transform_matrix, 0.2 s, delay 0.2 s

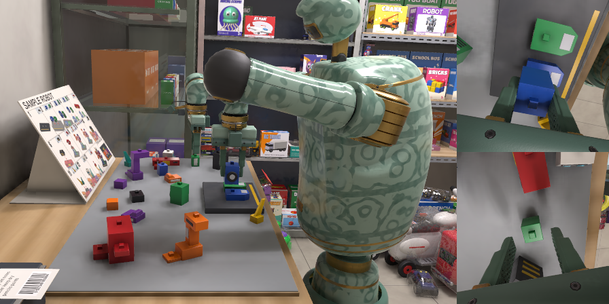R 446 -337 72, 0 0 -100, 12 -99 0, 47. L 347 8 99, 1 0 -100, -100 -3 -1, 35. Base. Camera 436 1020 416, -7 -97 -25, -100 6 5
right matrix: 0.992 0.124 0.001 0.446 0.124 -0.992 -0.002 -0.337 0.001 0.002 -1.000 0.072; gripper: 0.047
left matrix: 0.025 -1.000 0.006 0.347 -1.000 -0.025 0.002 0.008 -0.002 -0.006 -1.000 0.099; gripper: 0.035
base: 0.000 0.000 0.000

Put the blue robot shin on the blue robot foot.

right matrix: 0.992 0.124 0.001 0.446 0.124 -0.992 -0.003 -0.337 0.001 0.003 -1.000 0.072
left matrix: 0.030 -1.000 -0.004 0.342 -1.000 -0.030 0.002 0.010 -0.002 0.004 -1.000 0.090; gripper: 0.025
